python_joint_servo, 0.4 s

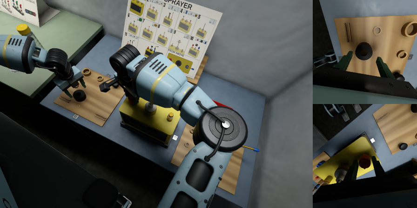R joints 121 10 -94 92 94 -87 -83, 473 15 206, 0 -1 -100, 28 96 -1, 40. L joints 115 63 -113 115 -101 68 -47, 428 324 65, 0 0 -100, 98 -19 0, 71. Torso joints 407. Base. Camera 222 -203 769, 43 19 -88, 49 -87 6
right.servo_j([2.106, 0.181, -1.644, 1.598, 1.639, -1.515, -1.446])
right.gripper.move(0.040)
left.servo_j([2.009, 1.101, -1.973, 1.999, -1.762, 1.190, -0.826])
left.gripper.move(0.071)
torso.move(0.407)
base.move(0.000, 0.000, 0.000)

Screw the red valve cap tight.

right.servo_j([2.085, 0.184, -1.631, 1.602, 1.619, -1.523, -2.278])
left.servo_j([2.000, 1.096, -1.977, 1.993, -1.765, 1.184, -0.826])
torso.move(0.410)
